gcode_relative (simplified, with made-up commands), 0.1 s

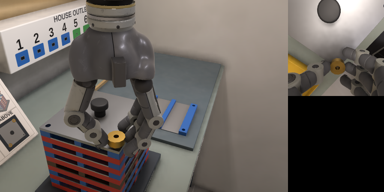R 481 293 201, 0 0 -100, -66 -75 0, 25, tips 0 -22 175, 30 20 177, 0 26 178, -30 20 177. Base. Camera 270 530 462, 47 -72 -51, -82 -57 4

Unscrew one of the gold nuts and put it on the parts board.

G91 G1 X-0.5 Y0.9 Z-0.2 A0.0 B0.0 C5.0 S8.3
